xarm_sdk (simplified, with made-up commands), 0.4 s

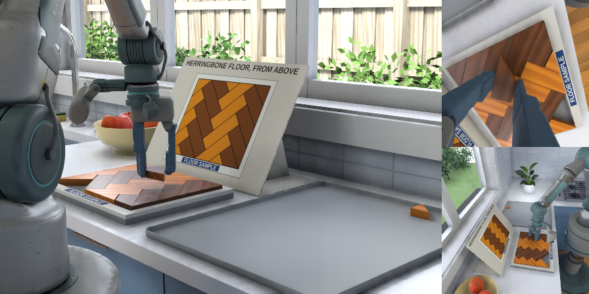R 372 365 67, 0 -1 -100, -89 47 -1, 38. Base. Camera -115 -853 379, 47 86 -20, 88 -48 -1
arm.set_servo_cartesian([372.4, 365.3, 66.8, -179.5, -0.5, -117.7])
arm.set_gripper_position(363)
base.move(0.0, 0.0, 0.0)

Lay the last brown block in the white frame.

arm.set_servo_cartesian([286.5, 447.9, 66.7, -180.0, -0.3, -123.4])
arm.set_gripper_position(326)
base.move(0.0, -0.2, 0.0)
